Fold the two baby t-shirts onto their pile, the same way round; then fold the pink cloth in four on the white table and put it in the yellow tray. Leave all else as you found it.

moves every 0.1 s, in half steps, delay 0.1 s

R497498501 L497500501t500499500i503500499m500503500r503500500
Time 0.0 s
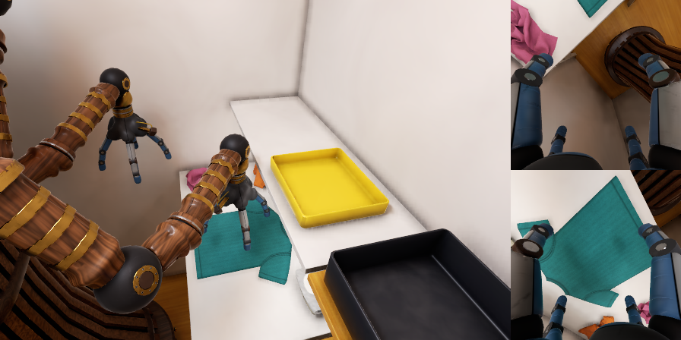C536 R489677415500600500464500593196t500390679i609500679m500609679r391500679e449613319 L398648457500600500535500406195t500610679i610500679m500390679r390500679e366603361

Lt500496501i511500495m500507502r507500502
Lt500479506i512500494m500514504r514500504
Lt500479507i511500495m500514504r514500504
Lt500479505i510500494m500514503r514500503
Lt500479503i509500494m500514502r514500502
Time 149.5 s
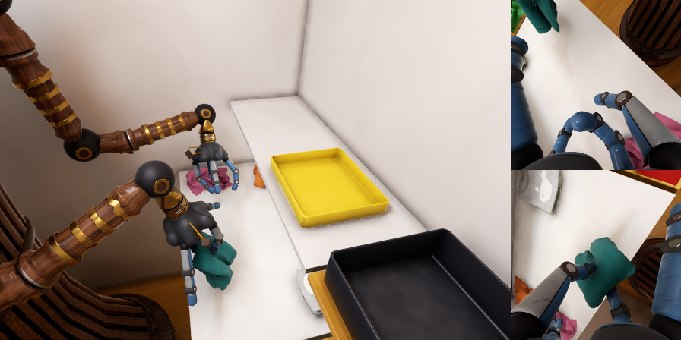C536 R473664374533594509406531516007t500489679i646500658m501516681r354500658e372627306 L466679457514585449403500474064t500509676i639500661m500425679r526500613e362627447

R515494481508532506500
R515496482509532504500
R515496482511532505500
R514496480511532505500
R512496479510532502500
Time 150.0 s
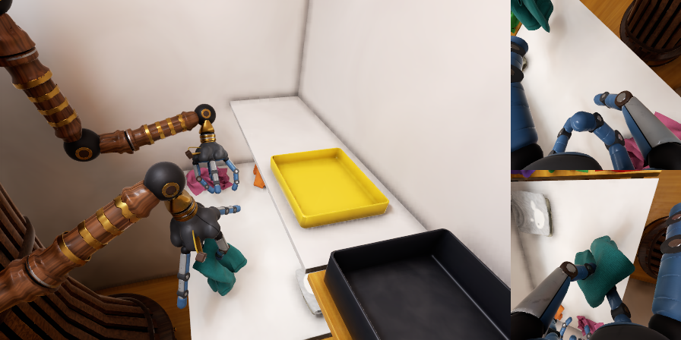C536 R478662369529595509416522549007t500490679i646500658m502516681r354500658e374628310 L466679457514585449403500474064t500509676i639500661m500425679r526500613e362627447

R510496483510532502500
R510496483510532502500
R510498483510532502500
R507498484510532502500
R507498484508532501500
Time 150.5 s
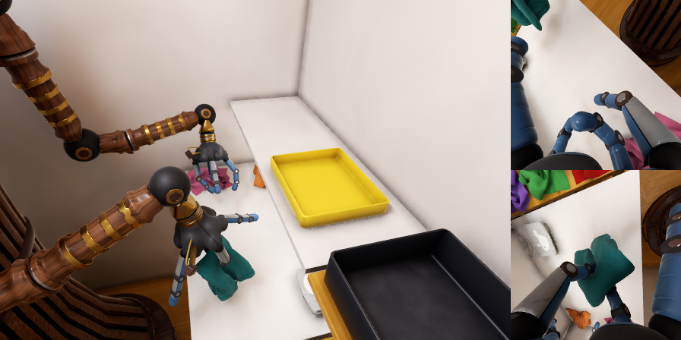C536 R482662364530595509435513575007t500490679i646500658m502516681r354500658e374628311 L466679457514585449403500474064t500509676i639500661m500425679r526500613e362627447

R507498485508532501500
R507498485507532503500
R507498485509532504500
R508498488509532504500
R506498487509532504500
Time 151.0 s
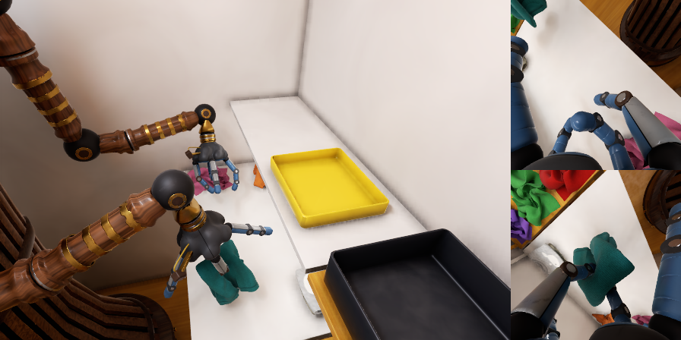C536 R484662361529595508461505592007t500490679i646500658m502516681r354500658e375628312 L466679457514585449403500474064t500509676i639500661m500425679r526500613e362627447

R505498489509532504500
R505498489510532502500
R505498489510532502500
R503500488511532500500
R505500489511532500500
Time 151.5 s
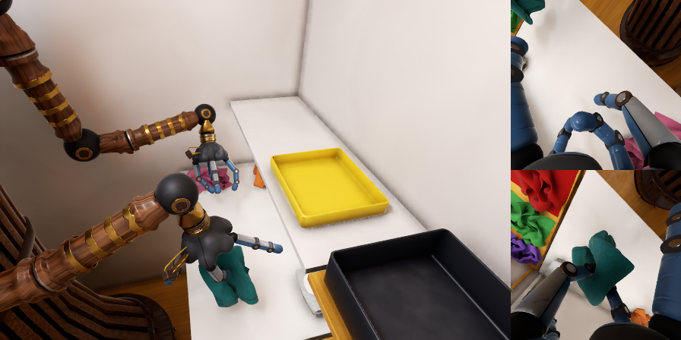C536 R485662358528596507488496599006t500490679i646500658m502516681r354500658e375628313 L466679457514585449403500474064t500509676i639500661m500425679r526500613e362627447

R504498491511532500500
R504498491511532500500
R504498491512532499500
R504500491510532498500
R504500491510532498500
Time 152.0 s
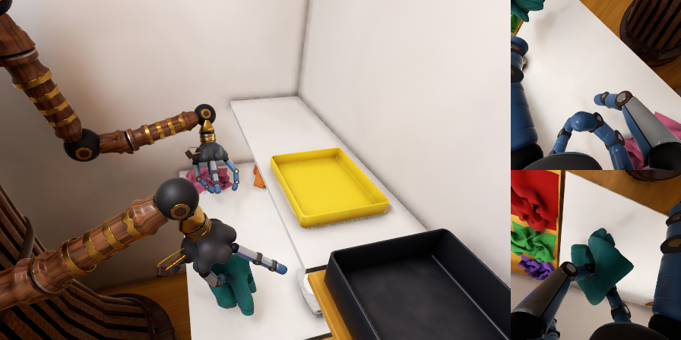C536 R487662356531595509522484596006t500490679i646500658m502516681r354500658e373628314 L466679457514585449403500474064t500509676i639500661m500425679r526500613e362627447

R505500494511532500500
R505498494511530500500
R507498494512530499500
R507498494512532499500
R507500494513532499500
